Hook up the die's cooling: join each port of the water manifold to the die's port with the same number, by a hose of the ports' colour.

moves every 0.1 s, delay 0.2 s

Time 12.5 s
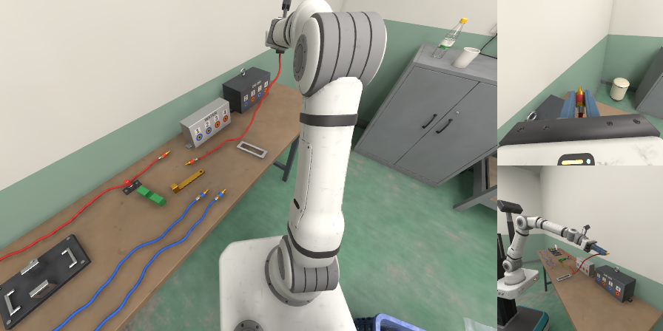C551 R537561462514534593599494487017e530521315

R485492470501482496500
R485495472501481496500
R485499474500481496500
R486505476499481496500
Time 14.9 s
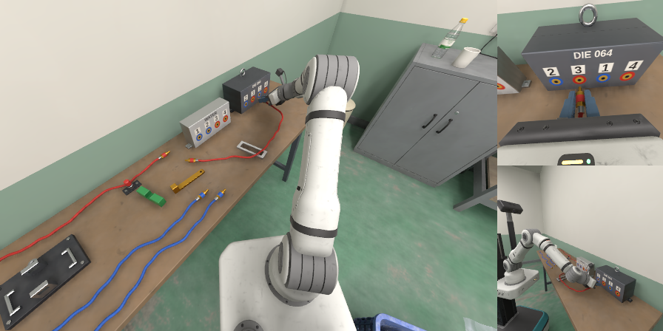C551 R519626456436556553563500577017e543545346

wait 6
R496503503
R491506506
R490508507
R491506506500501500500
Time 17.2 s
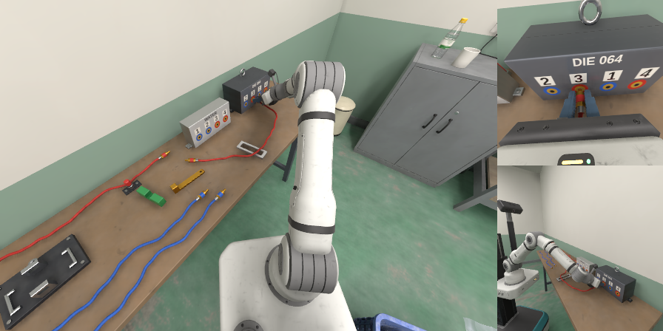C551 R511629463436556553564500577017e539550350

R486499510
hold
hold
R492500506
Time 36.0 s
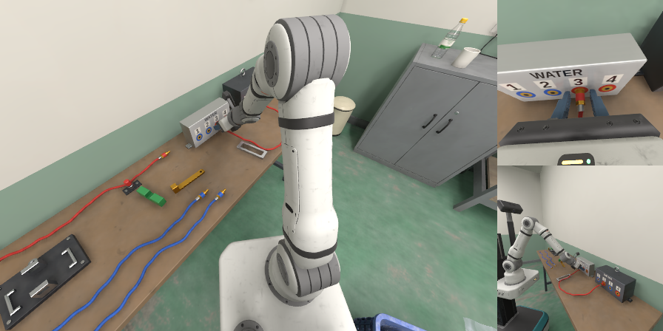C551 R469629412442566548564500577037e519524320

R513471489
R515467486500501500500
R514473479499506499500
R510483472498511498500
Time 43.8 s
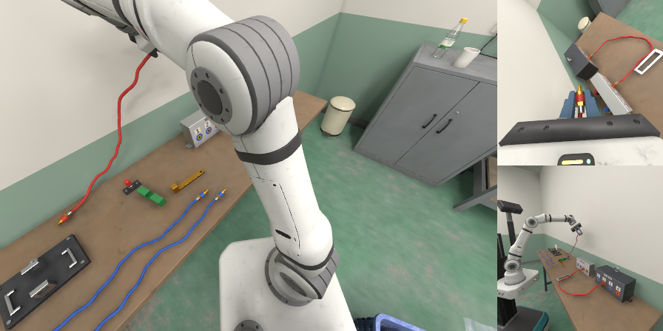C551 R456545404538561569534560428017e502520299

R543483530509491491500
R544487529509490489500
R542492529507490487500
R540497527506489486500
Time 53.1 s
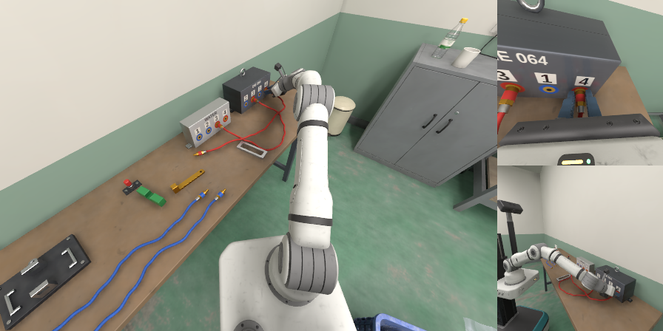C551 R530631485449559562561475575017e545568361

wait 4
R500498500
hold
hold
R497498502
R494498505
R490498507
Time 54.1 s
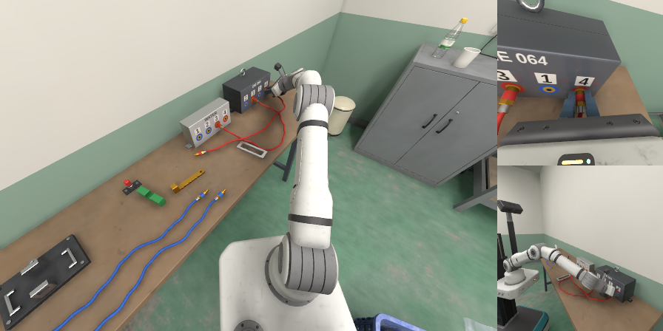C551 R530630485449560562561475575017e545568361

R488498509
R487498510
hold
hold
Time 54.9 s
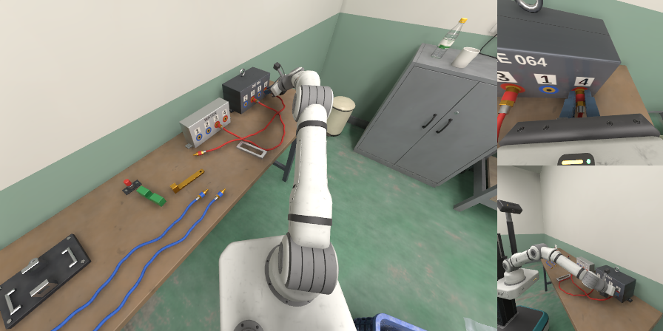C551 R529630486449561561561475575017e544569361

R502498499
hold
hold
R502498499500500500520
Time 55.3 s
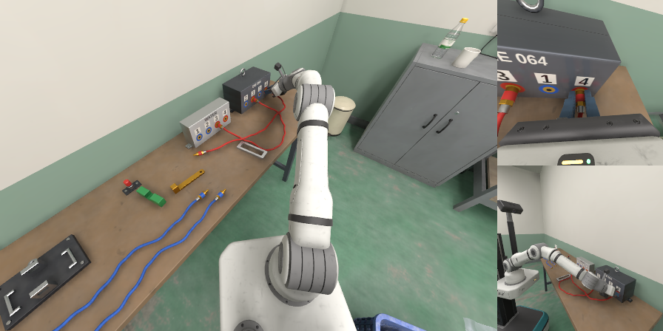C551 R530630485449560562561475575017e545568360

R501498499
hold
hold
R500501500
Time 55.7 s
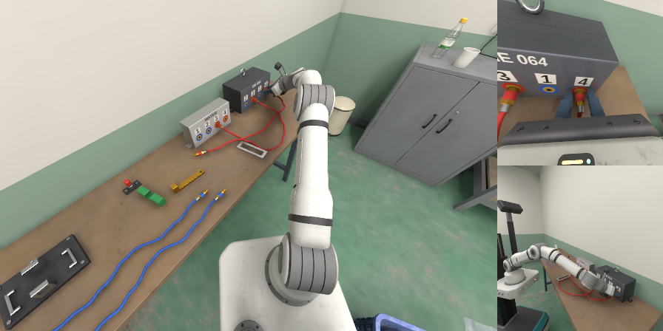C551 R530630485449560562561475575037e545568361

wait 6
R500500499
hold
R500500500
hold
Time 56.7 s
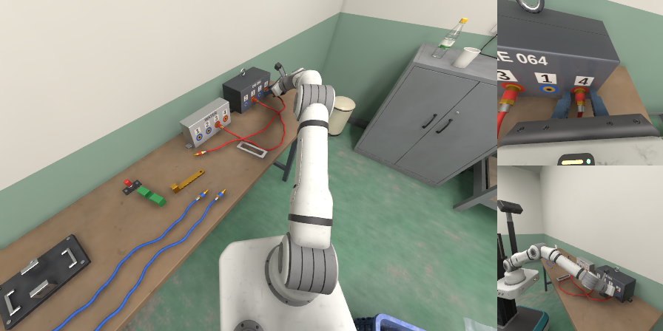C551 R530630485449560562561475575037e545568361

hold
R501499499
R502499498500500500463
R502499498
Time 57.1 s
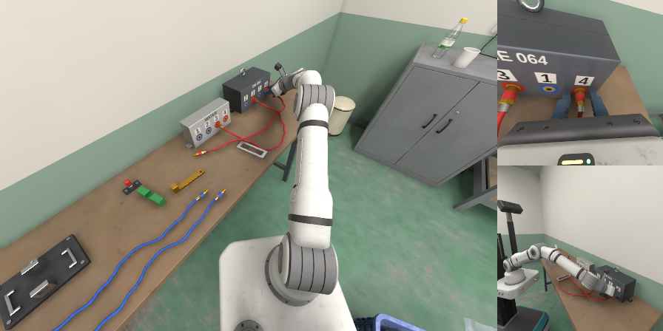C551 R530630485449560562561475575037e545568361

R501500499
hold
hold
hold
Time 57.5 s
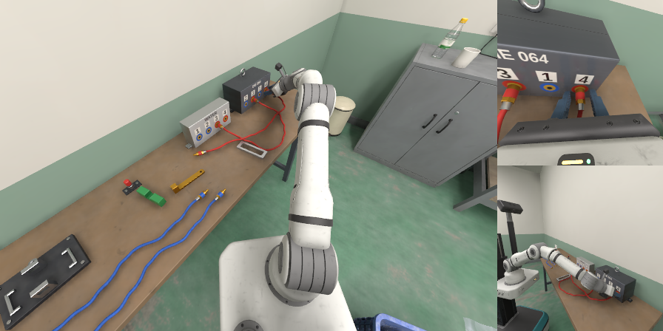C551 R530630485449560562561475575034e545568360

hold
hold
hold
hold
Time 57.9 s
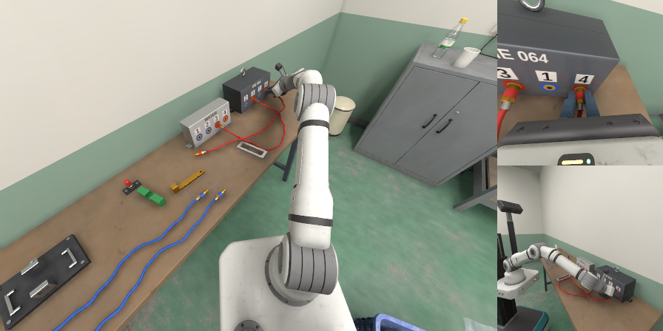C551 R531630485449560562561475575017e545568360

R497499502
R494499504
R491499506
R489499508
R488500509
hold
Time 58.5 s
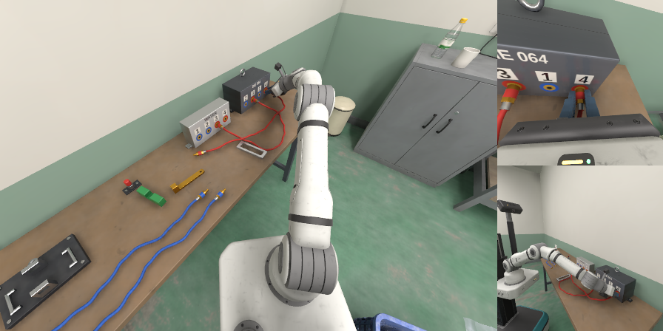C551 R530630485449561561561475575017e544569361

hold
R492500505
R496500503
R499500500
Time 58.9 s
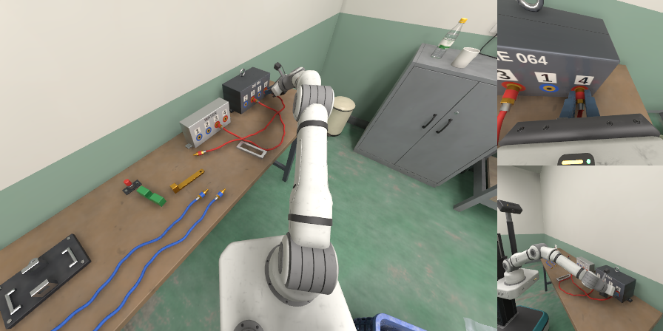C551 R530630485450561561561475575017e544568361

R501500499
R502500498
hold
hold
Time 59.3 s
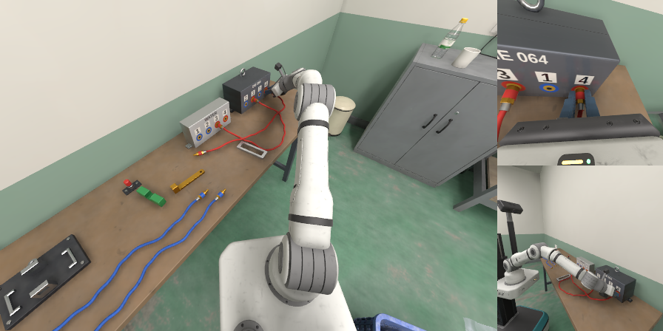C551 R530630485449560562561475575017e545567360

R501500499500499500520
hold
hold
R500499499500500500500
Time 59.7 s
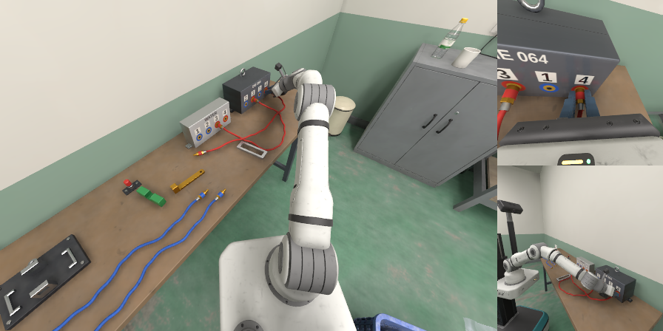C551 R530630485449560562561475575023e545568360

R500499500
hold
hold
hold
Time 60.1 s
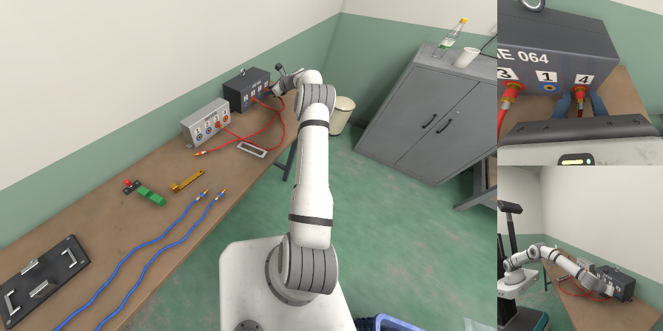C551 R530630485449560562561475575037e545568360

R504488495
R508476489
R511464480500499500500
R508463473499498500500
R493474464497495499500
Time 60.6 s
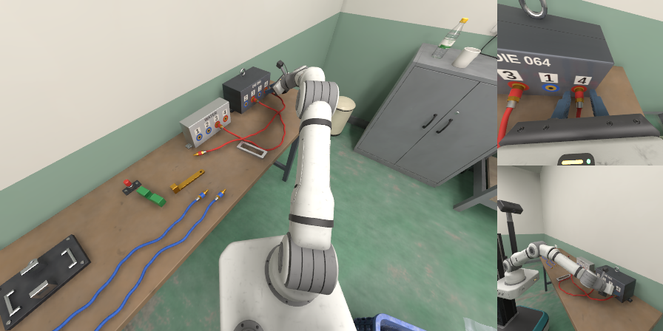C551 R533624482449560562561475575037e546560356

R476488455495491499503
R467496452494489499500
R466497451495489499500
R466498451495489499500
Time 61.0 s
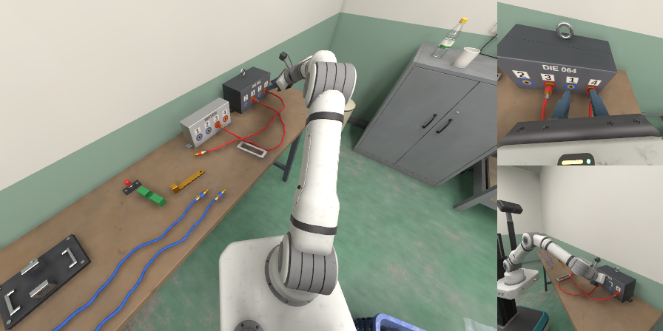C551 R527614465444563554554478582037e544545345

R466499451495488499500
R466500451496488500500
R466500451496487500500
R466500451496487500500
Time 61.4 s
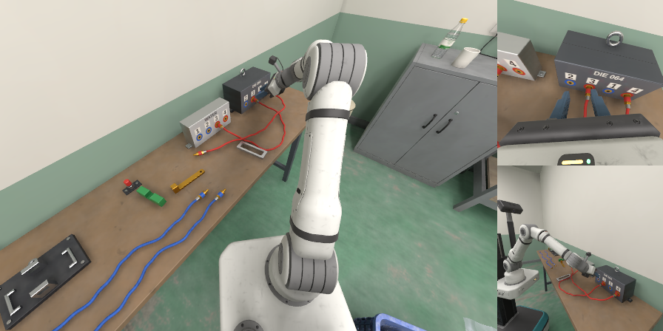C551 R513613445437566540539483590040e538535335

R467502451497487500500
R467503451497487500500
R467503451496486500500
R467505451496486501500
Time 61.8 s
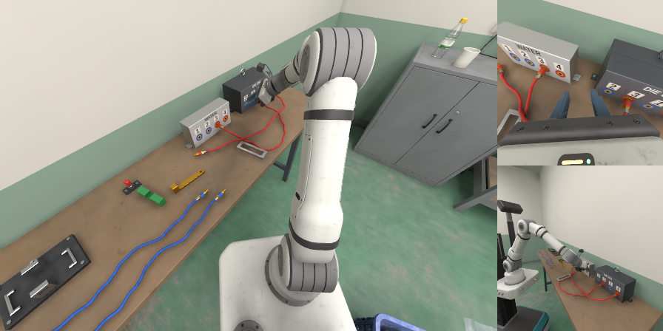C551 R496614422430568523520488597040e533528327

R467507450496486501500
R468508451496486501500
R468509451496485501500
R469511452496485501500
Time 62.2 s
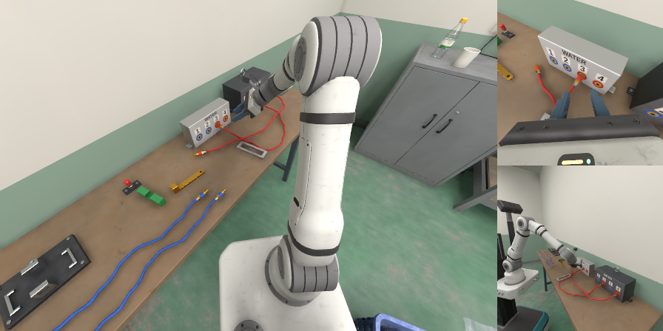C551 R484616404427568507503492600040e529524320

R470512454496485502500
R476511462496488502500
R482510472497491501500
R488510483498494500500
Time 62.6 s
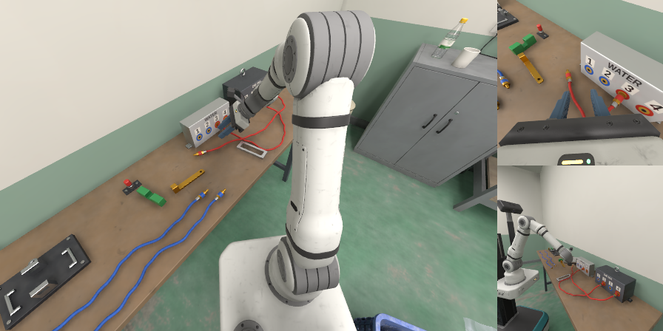C551 R469621382426566486480498598040e524523318

R493511491499497500500
R497508497
hold
hold
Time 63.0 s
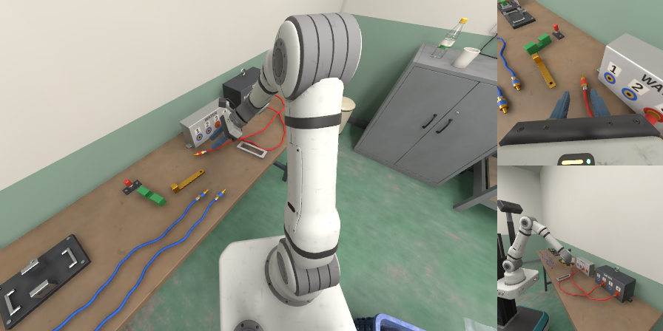C551 R465625377427565481475500597040e522524320

hold
hold
R490506499500502500500
R479512498500504501500
R471515497500506501500
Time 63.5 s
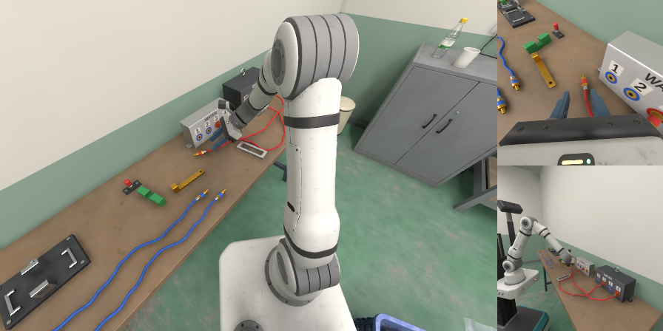C551 R464626377426565482476500597040e521524320

R471515497500506500500
R478514497500505500500
R487513499500503500497
R493511500
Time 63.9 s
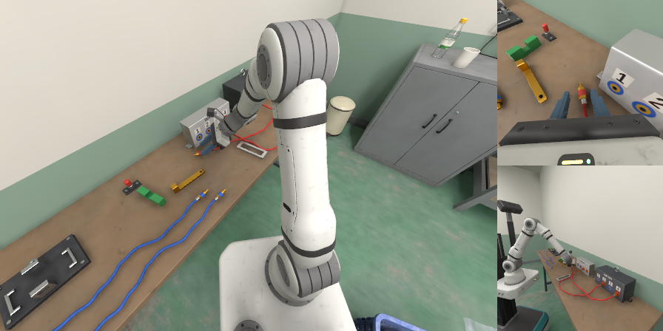C551 R452633376425565488484500599040e516526322

R495510500
R496510499
R498510499
R499506500
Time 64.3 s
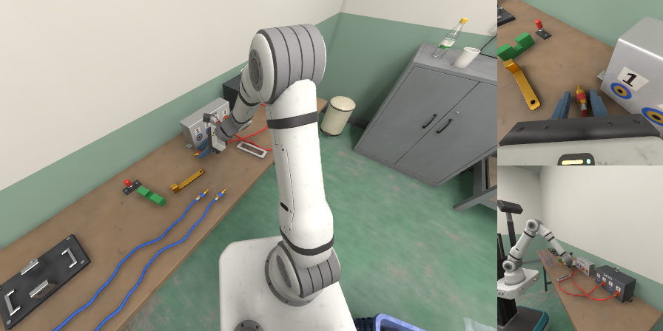C551 R450637376425565488484500599037e513528324

R499506500500500499463
hold
hold
R498506503501501499500
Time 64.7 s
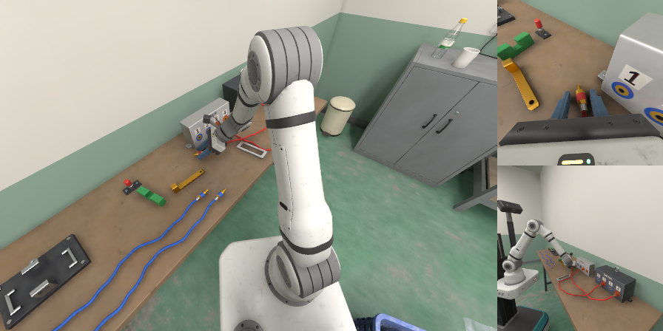C551 R450637376424564487484501599030e513529326

R498506505
hold
hold
hold
R498492502
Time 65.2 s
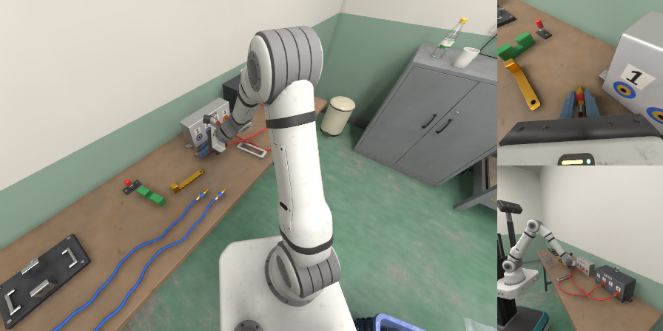C551 R450637376424564487484501599017e513529326

R500477504502500499500
R507462509506500502500
R516456518510500504500
R522457526513500504500
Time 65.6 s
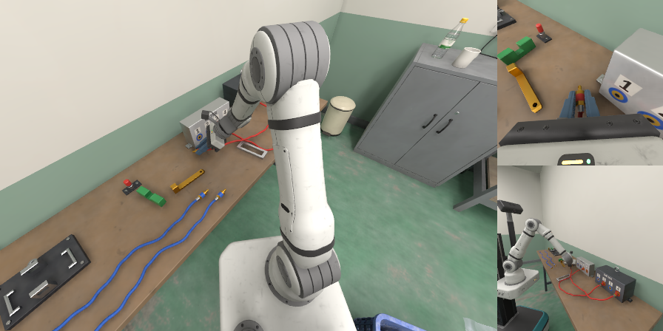C551 R451629378424565490484496599017e516525320

R526462530514501504500
R533474534511504503500
R538486537507508501500
R538496535502512500500
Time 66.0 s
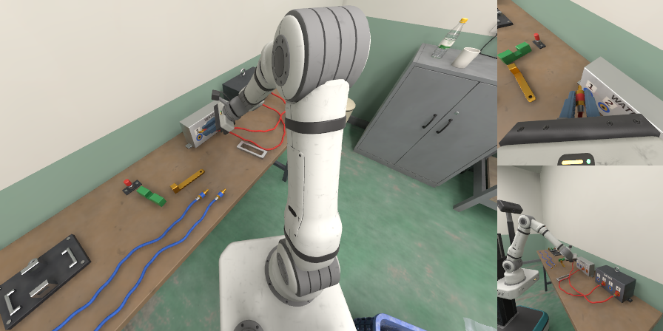C551 R462613390421561504487478597017e523521314

R534500531498516500500
R528502525496518500500
R521503520495518500500
R516503516495518500500
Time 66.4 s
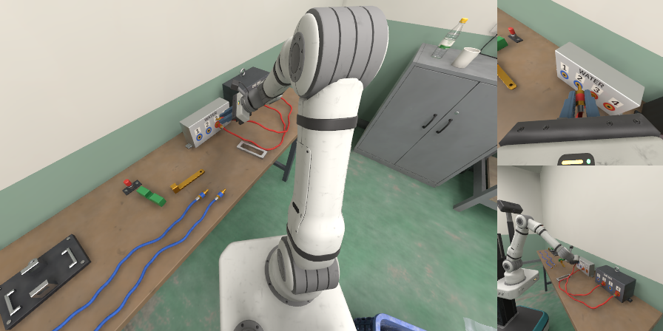C551 R478613404424561522511480597017e528522316

R514503514494518501500
R512503511494518501500
R510503510494518501500
R509503509493518502500
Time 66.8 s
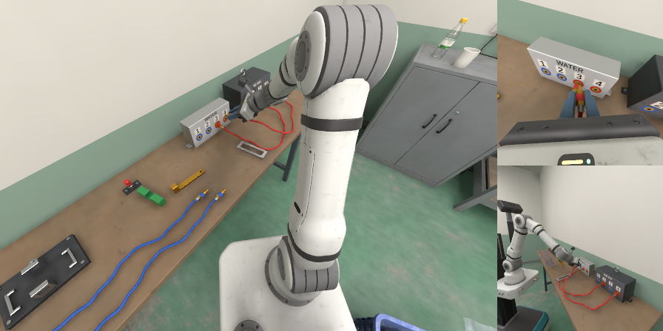C551 R484614409430562534534487593017e529521314

R508505509493517502500
R506510508494516502500
R503515508495514502500
R499520508497509501500
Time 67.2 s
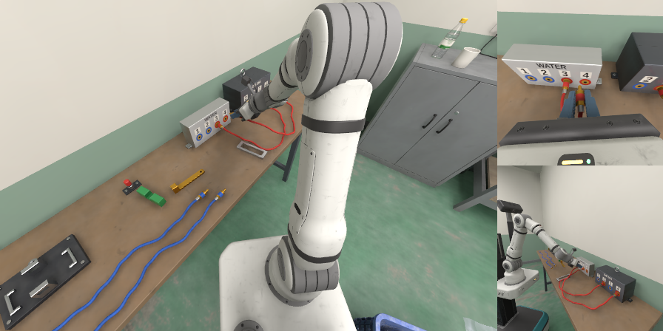C551 R487617413438564545557497582017e528520314

R495522507
R494517505500501500500
R495509504
R497503502
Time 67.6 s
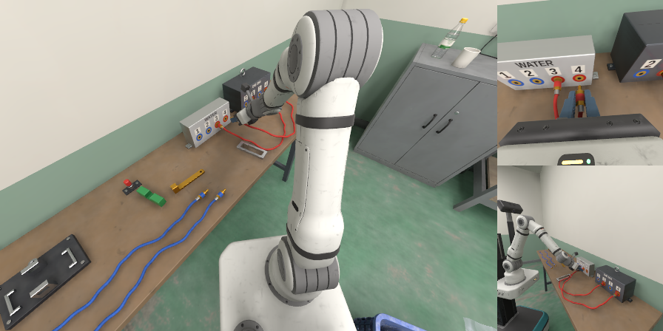C551 R486625416441565548563500577017e527523319

hold
hold
hold
hold
hold
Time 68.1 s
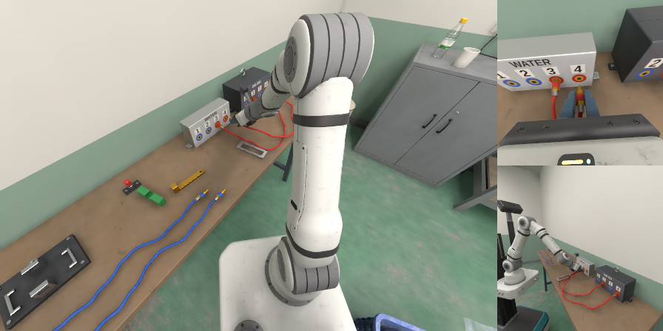C551 R485626417441565548563500577017e526524320

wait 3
R500500500501500502500
R500500500503500504500
R500501500504500505500
R500500500504500504500
R500500500
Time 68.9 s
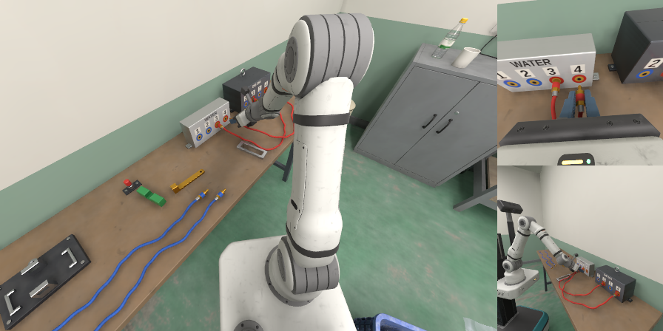C551 R485626417438559551563500577017e527524321

hold
hold
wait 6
R495504503
R491508507
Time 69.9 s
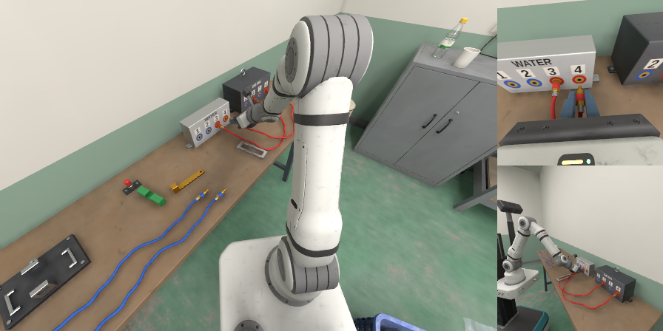C551 R485626417437558552563500577017e527525321

R490508508
R492505506
R493501505
R494500505
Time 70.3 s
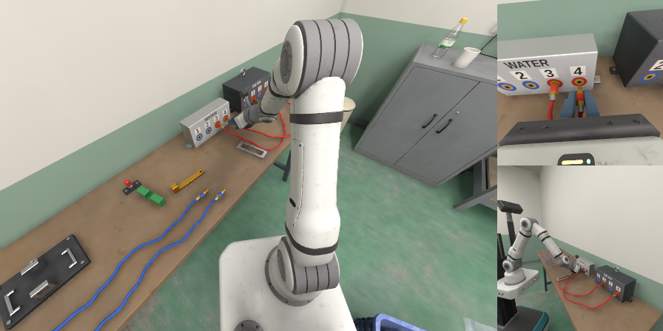C551 R481629420437558552563500577017e525527325

R494500504
R494500504
R496499503500500501500
hold
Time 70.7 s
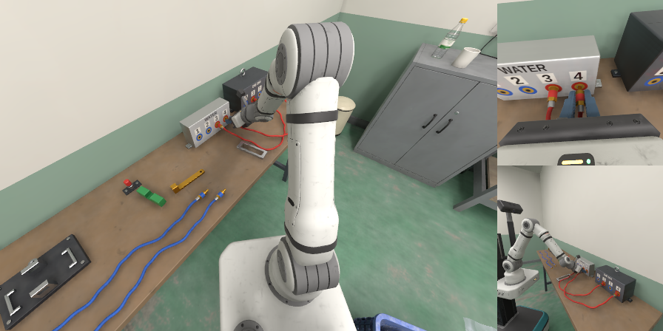C551 R479629421437558552563500577017e524528326

hold
R494499504
R492499506
R490499508
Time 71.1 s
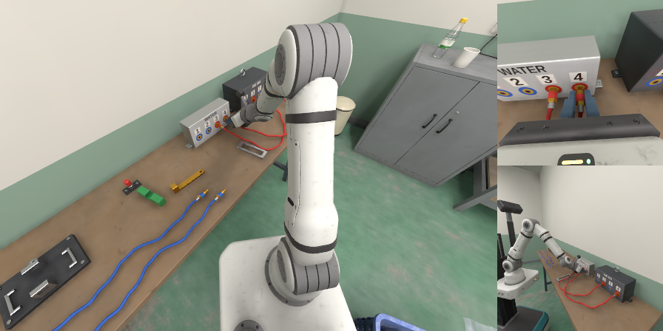C551 R479629422437558551563500577017e523528327

R489500508
R487500510
R485500511
R485500511
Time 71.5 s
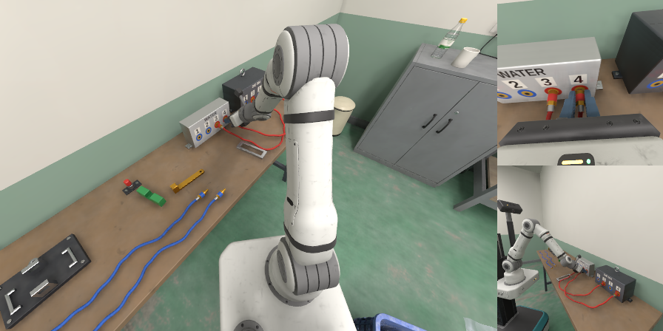C551 R477629423438559551564500577017e522529328

hold
hold
R491500506
R495500503
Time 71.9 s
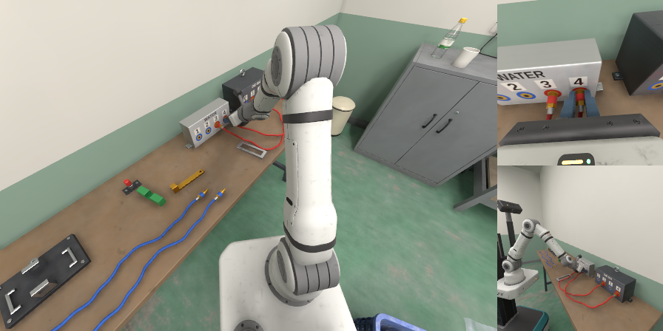C551 R476629424438559551564500577017e522529328

R498500501
R501500499
R501500498
hold
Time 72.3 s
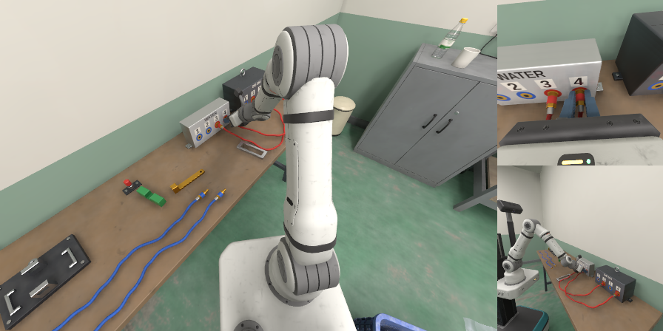C551 R477629423437558552564500577017e523529327

hold
R501500499500500500520
hold
hold
hold
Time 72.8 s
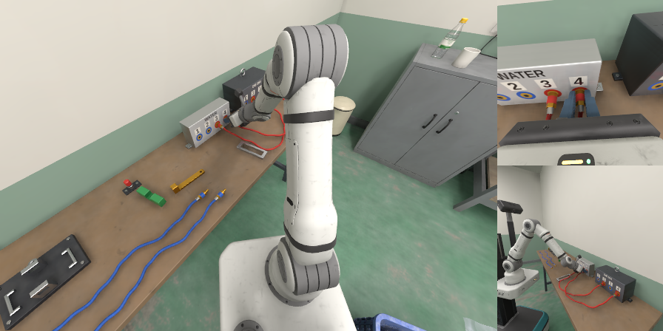C551 R477629423437558552564500577025e523529327

hold
hold
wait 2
R504489496
R509478492
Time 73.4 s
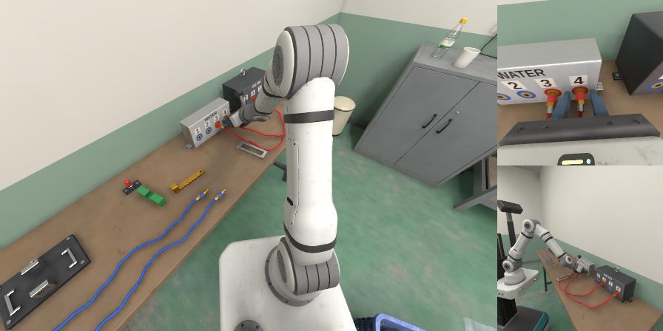C551 R477629423437558552564500577037e523529327

R514467487
R515465483499502500500
R508474477496507500500
R499487473493513500500
